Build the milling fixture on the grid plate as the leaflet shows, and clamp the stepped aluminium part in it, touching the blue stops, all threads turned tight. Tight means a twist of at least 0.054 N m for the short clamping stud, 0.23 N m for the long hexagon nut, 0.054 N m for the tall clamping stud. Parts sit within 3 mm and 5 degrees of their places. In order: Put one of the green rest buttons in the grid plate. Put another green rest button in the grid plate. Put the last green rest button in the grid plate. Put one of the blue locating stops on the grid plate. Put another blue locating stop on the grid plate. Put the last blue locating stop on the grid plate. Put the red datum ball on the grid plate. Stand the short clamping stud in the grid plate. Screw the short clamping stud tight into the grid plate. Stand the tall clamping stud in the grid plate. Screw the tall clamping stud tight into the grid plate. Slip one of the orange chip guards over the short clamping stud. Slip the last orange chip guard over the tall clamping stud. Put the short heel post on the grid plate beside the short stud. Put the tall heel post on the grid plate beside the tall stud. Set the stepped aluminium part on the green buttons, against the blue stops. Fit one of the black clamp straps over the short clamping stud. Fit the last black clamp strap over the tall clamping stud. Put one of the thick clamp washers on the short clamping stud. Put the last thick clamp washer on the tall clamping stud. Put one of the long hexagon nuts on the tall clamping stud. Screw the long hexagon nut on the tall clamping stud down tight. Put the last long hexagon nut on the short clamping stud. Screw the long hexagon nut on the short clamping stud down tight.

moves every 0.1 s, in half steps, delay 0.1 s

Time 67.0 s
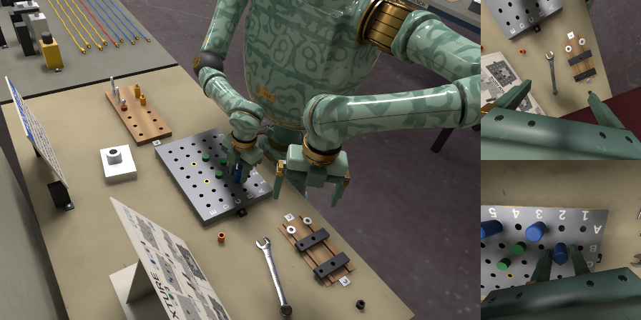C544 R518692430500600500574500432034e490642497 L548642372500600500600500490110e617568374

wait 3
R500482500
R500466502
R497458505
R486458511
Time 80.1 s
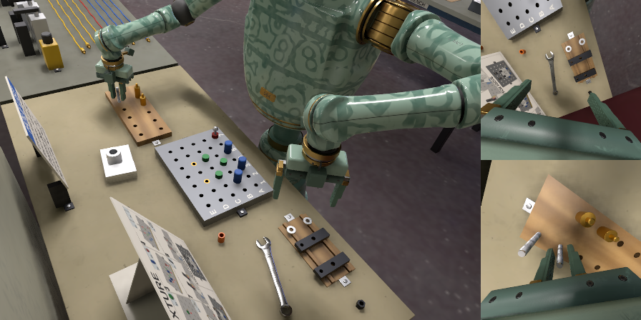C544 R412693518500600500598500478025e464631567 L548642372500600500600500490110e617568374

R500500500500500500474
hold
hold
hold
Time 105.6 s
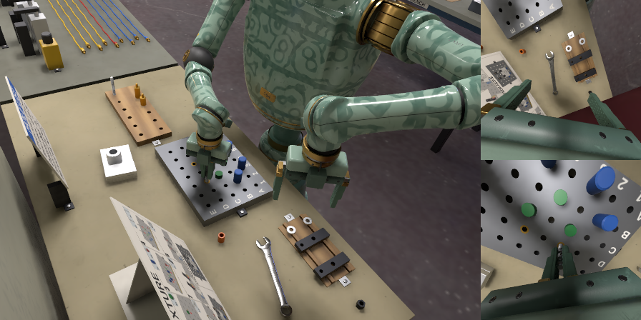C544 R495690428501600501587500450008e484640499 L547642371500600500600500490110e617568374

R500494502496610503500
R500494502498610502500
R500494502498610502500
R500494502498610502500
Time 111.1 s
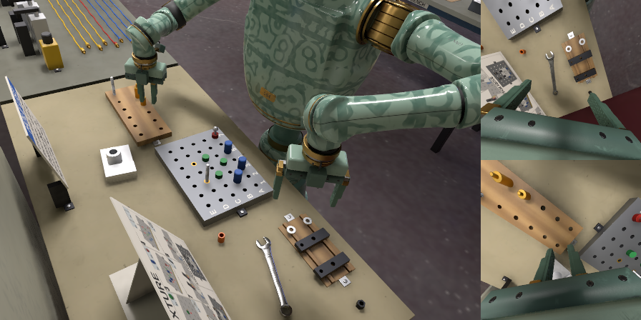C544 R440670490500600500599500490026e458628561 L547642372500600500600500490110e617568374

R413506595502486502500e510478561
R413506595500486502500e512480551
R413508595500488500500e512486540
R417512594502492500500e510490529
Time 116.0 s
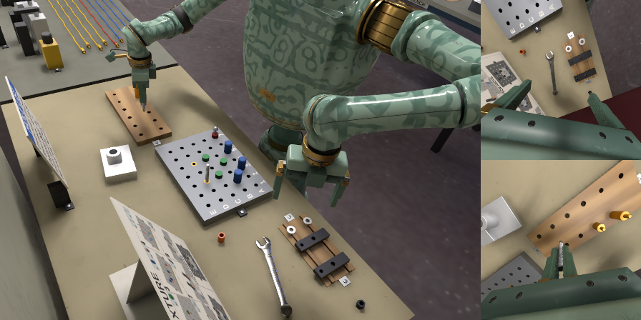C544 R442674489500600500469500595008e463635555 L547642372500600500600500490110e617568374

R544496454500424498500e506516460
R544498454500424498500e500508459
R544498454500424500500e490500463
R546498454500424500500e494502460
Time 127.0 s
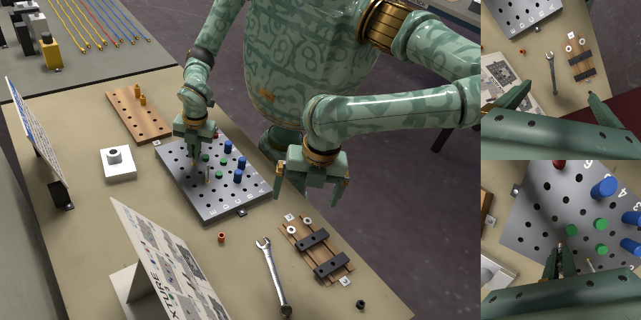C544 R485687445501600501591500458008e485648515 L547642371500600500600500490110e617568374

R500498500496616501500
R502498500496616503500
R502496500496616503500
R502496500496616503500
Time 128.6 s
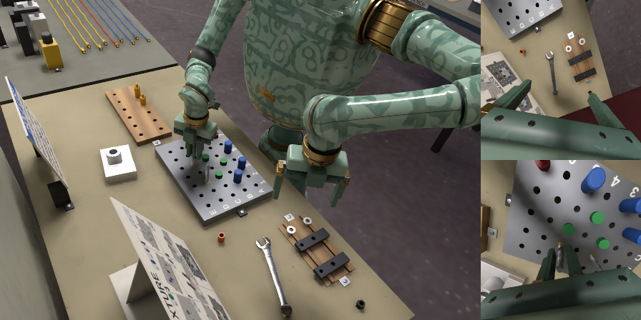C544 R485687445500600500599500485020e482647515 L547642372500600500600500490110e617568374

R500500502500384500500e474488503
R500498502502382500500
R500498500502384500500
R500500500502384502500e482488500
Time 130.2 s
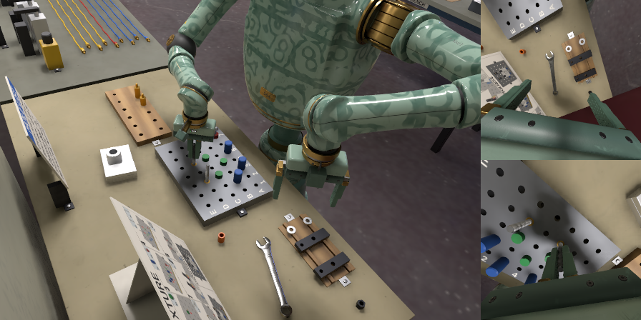C544 R484687445501600500400501509008e468638515 L547642372500600500600500490110e617568374

hold
hold
hold
R502498500500550502500
R502498500500598502500
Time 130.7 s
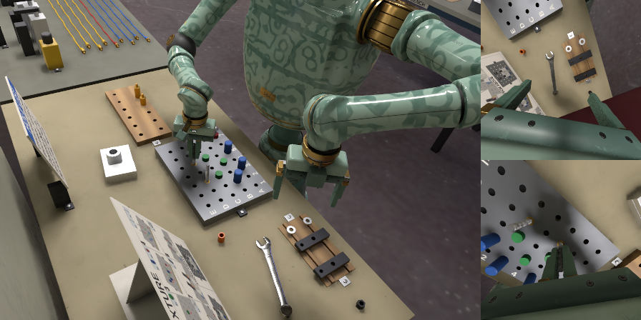C544 R485687445501600500403501524008e468638515 L547642372500600500600500490110e617568374

R502498500498614500500e513510502
R500498500498618500500
R500498500498618500500
R500498500498618500500e515512501
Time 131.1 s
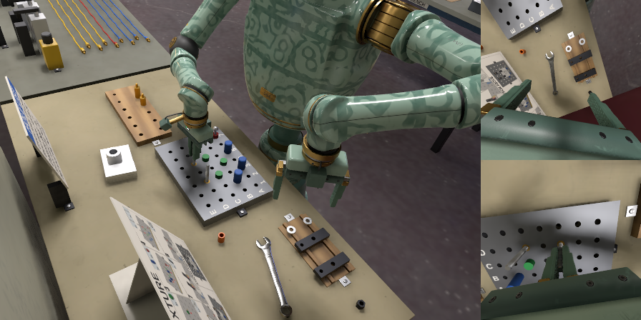C544 R485687445501600500456500590008e470640515 L547642371500600500600500490110e617568374

R500498500498618500500
R500498500498618500500
R500498500498616500500e519512502
R500498500498616500500
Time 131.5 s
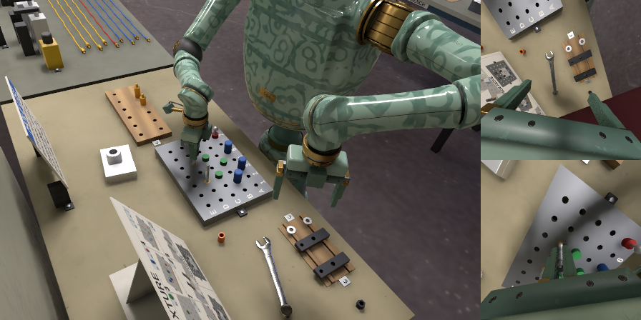C544 R485688445501600501543499591008e474643515 L547642371500600500600500490110e617568374

R500498500498618500500
R500498500496618501500e523514503
R500498500496618501500
R500498500496618501500
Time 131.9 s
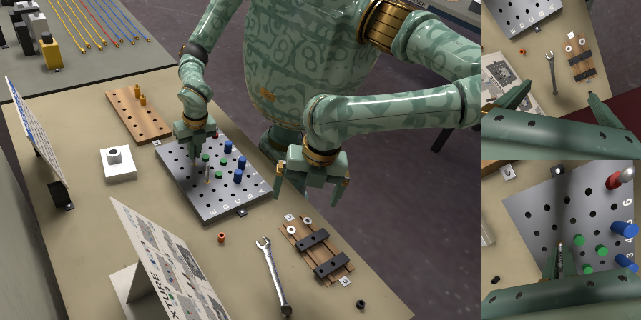C544 R485688445501600501597499524008e479645515 L547642371500600500600500490110e617568374

R500496500496618501500
R500496500496616501500e537518501
R500496500496616503500
R500496500496618503500
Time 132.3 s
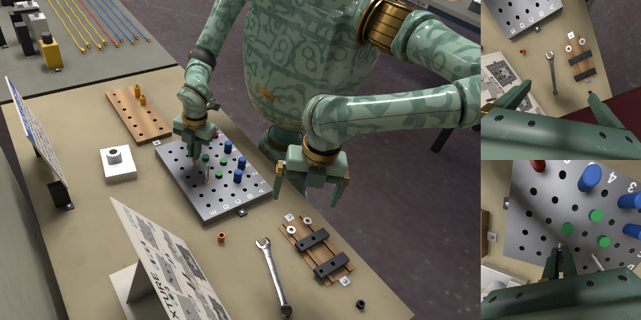C544 R485688445501600501579500439008e487649515 L547642371500600500600500490110e617568374

R500496500496618503500
R502496500496616503500
R502494500496616503500
R502494500498610502512
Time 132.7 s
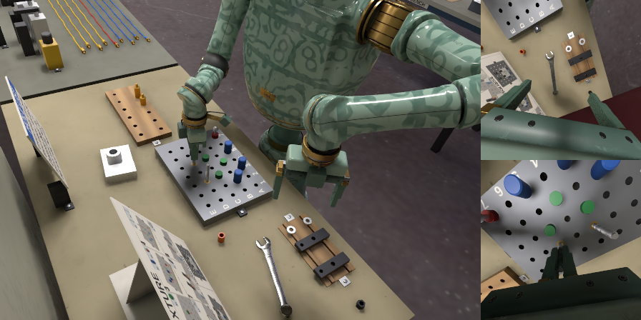C544 R484688445501600500492500400014e498652513 L547642372500600500600500490110e617568374

R502494500498570502500e535504491
R502498500498518500500
R500500500500456500500
R500500500500406502500
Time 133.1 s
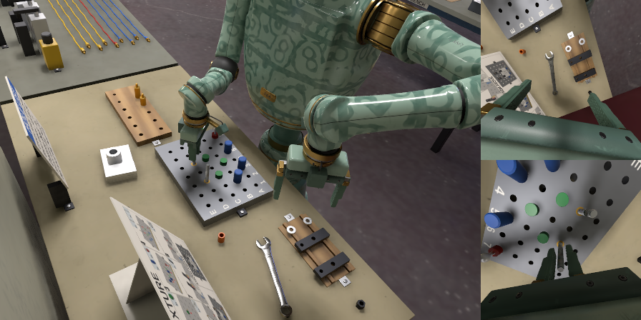C544 R485687445500600500486500401020e501652512 L548642372500600500600500490110e617568374

R500500500500386502500
R500500502502382500500
R500500502502382500500
R500502502502384500500
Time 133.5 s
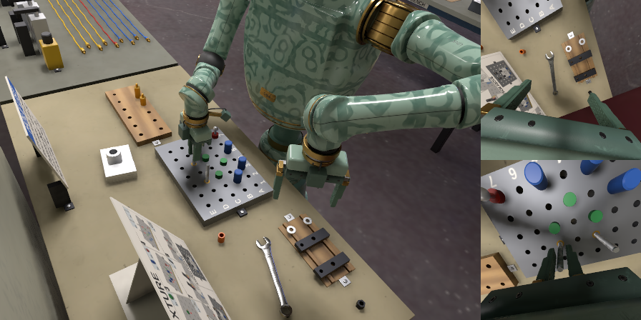C544 R485687445499600500567500426020e488649515 L548642372500600500600500490110e617568374

R500500502502384500500
R500500500502384500500
R500500500502384500500
R500500502502384500500
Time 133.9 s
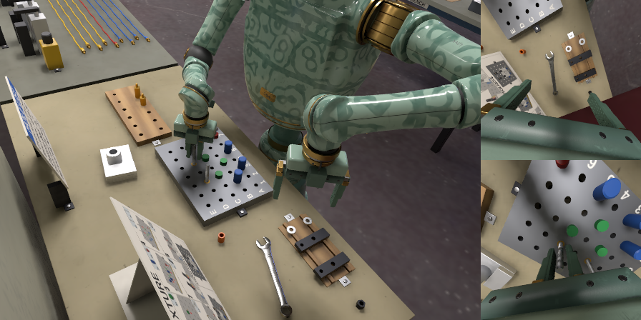C544 R485688444500600500600500505020e479646515 L547642372500600500600500490110e617568374

R500498502502384500500e480488500
R500498500500382500500
R500500500500382500500
R500500502502384502500e482488500
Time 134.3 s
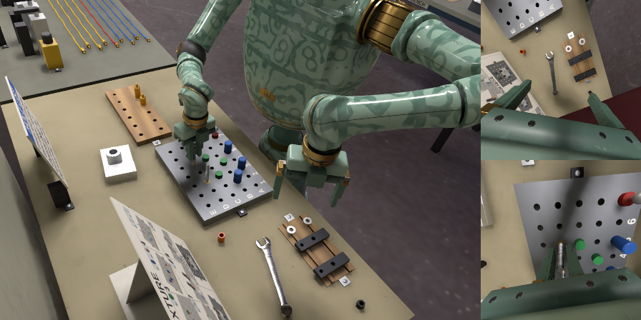C544 R485688445500600500558500581020e474643515 L548642372500600500600500490110e617568374

R500500502502384502500
R500498500500384500500
R500498500500384500500e487492498
R500500500502382500500
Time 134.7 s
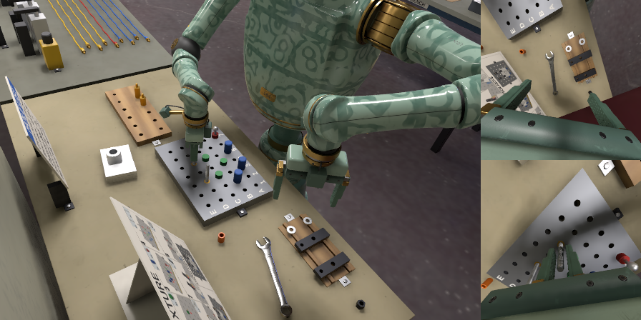C544 R484687445500600500475500597020e471640515 L547642372500600500600500490110e617568374

R502500502502382500500
R500498502500384502500e490492500
R500500502500384500500
R500500500502392500480
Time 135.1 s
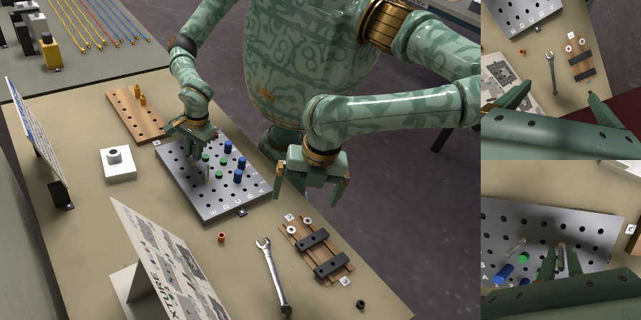C544 R485688445500600500409500541020e468638515 L547642372500600500600500490110e617568374

R500498500500430500500
R500498500500474500500
hold
hold
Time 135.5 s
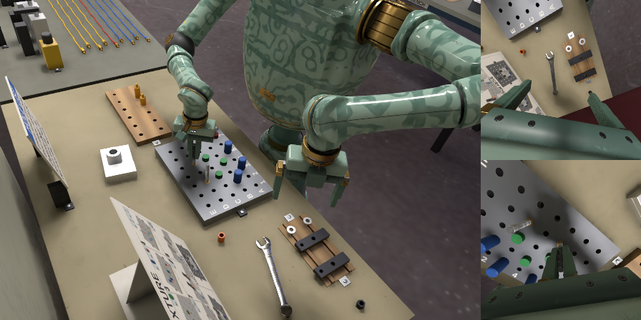C544 R484687445501600500401500511008e467637514 L547642372500600500600500490110e617568374

R502500502500500500500
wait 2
R502500502500548502500e511508502
R502500502498598500500
R502500500498616500500
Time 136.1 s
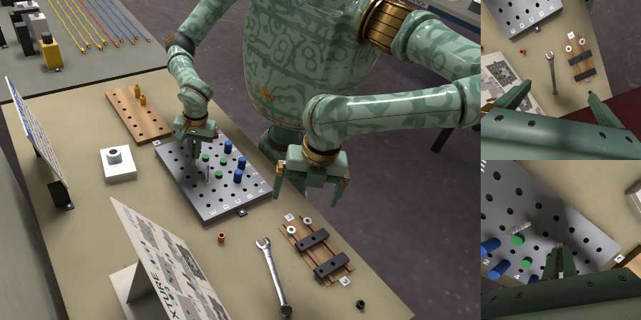C544 R485688445501600500406501535008e468638515 L547642371500600500600500490110e617568374

R502500500500618500500
R502500500498618500500e515514503
R500500500498618500500
R500500500498618500500
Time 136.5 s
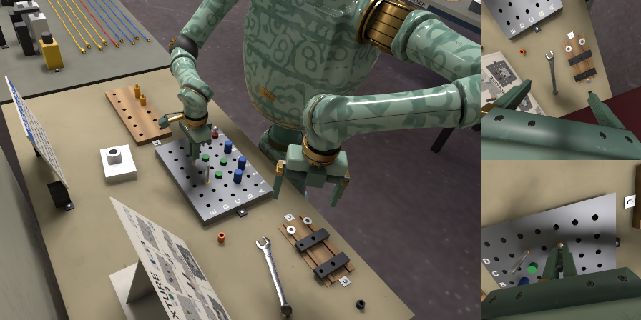C544 R485688445501600500468500595008e471640515 L547642372500600500600500490110e617568374

R500498500498618500500e519512502
R500498500498616500500
R502498500498616500500
R500498500498616500500
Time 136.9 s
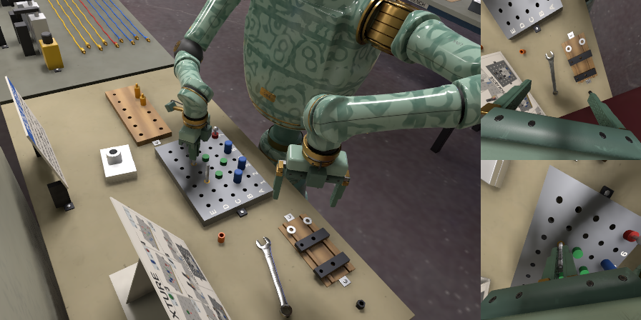C544 R485688445501600501553499585008e475643515 L547642371500600500600500490110e617568374

R500498500498616500500e525516503
R500498500496616501500
R500498500496616501500
R500498500498618500500
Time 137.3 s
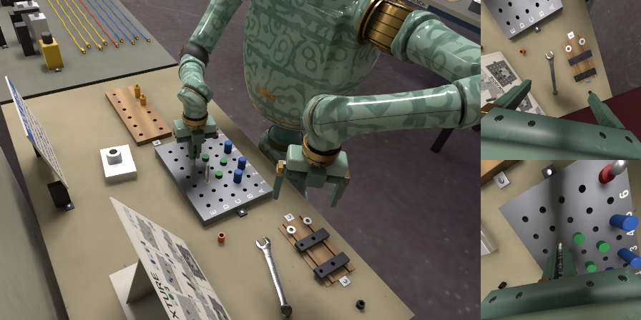C544 R485688445501600501599499513008e480646515 L547642371500600500600500490110e617568374

R500498500496618503500
R502498500496616503500e541518500
R500498500496616501500
R500496500496618503500
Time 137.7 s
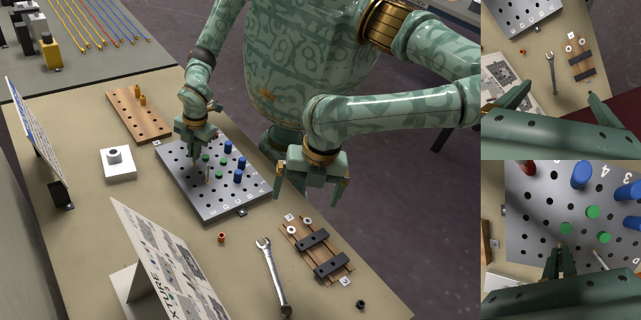C544 R485688445501600501572500431008e488649515 L547642371500600500600500490110e617568374

R500496498498618502500
R500496498498616502500
R500496500498608502512
R502496500498570500500
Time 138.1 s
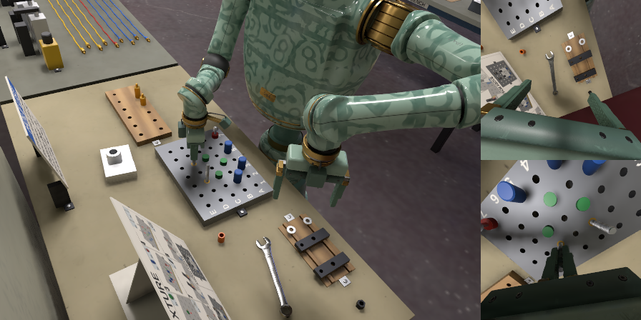C544 R484688445500600501493501400010e500652512 L547642372500600500600500490110e617568374

R502498500498520500500
R500500500500466500500e473498508
R500500500500426502500
R500500502500408500500
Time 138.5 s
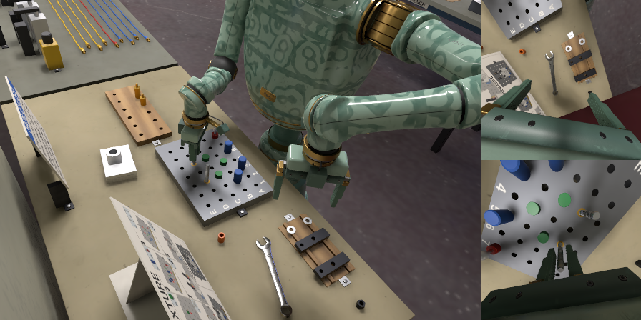C544 R485688445500600500492500400020e497651513 L548642372500600500600500490110e617568374

R500500502502404500500
R500500500502404500500
R500500500502406500500
R500500502500406500500
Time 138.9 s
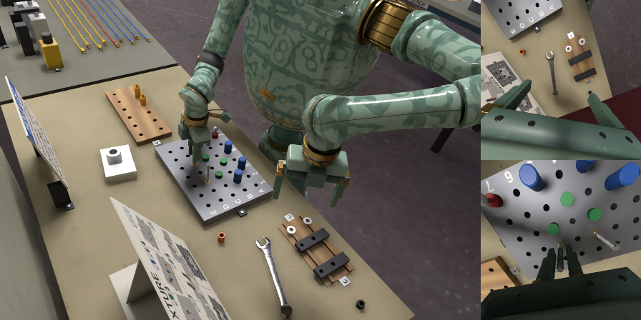C544 R485688444500600500560500420020e488649515 L548642372500600500600500490110e617568374

R500500502500406500500
R500500502502406500500
R500498500502412500480
R500498500500444500500
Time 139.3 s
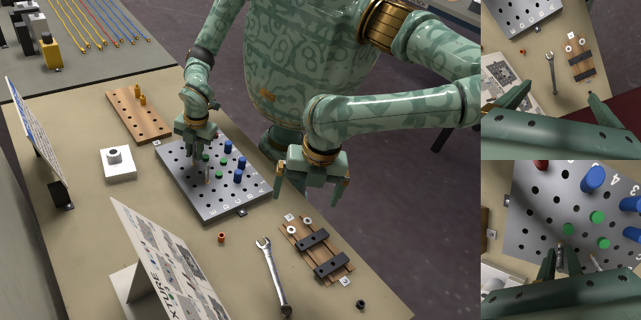C544 R485688445500600500598500479019e480646515 L547642372500600500600500490110e617568374

R502500500500478500500
hold
hold
R500500500500544500500
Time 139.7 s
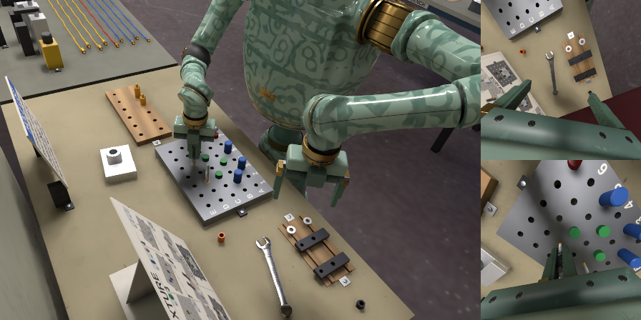C544 R485688445501600500600499496008e479646516 L547642372500600500600500490110e617568374

R500500500500582500500
R500500500498562502500e524510499
hold
hold
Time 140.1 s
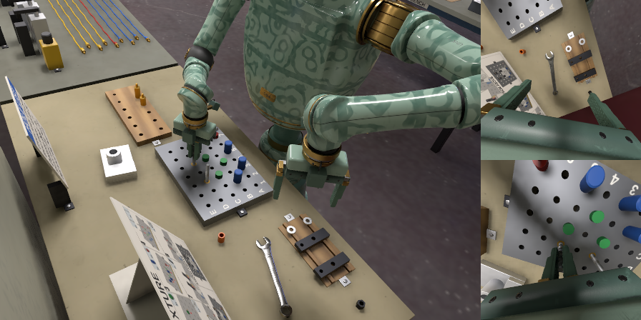C544 R484688445501600500591499458008e483647515 L547642372500600500600500490110e617568374

hold
hold
R502500500500502502512
hold
R500498502
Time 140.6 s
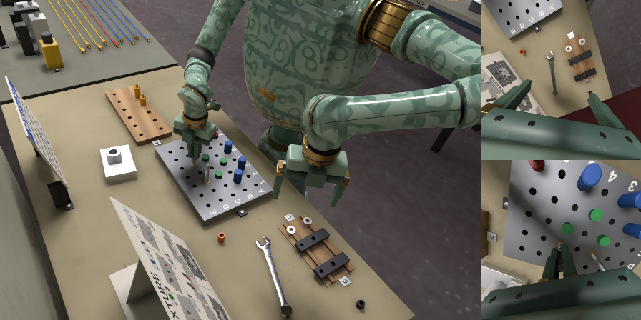C544 R485688444500600500590500457020e483647515 L547642372500600500600500490110e617568374

R498498502500500500500
hold
R500500500
hold
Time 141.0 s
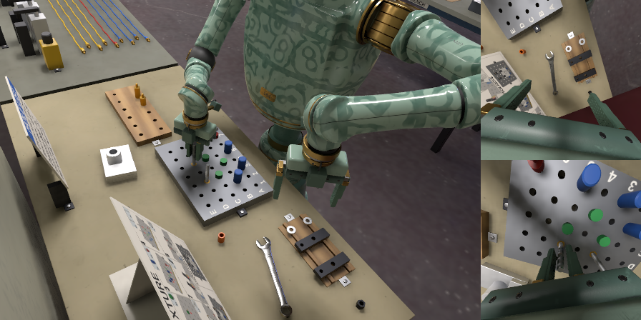C544 R485688445500600500590500457020e483647515 L547642371500600500600500490110e617568374

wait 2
R500482500 L483510506
R500466500 L463522510500502500460
R498454500e474486491 L438534515500510500460
R498448502e453472491 L417544521500514502460
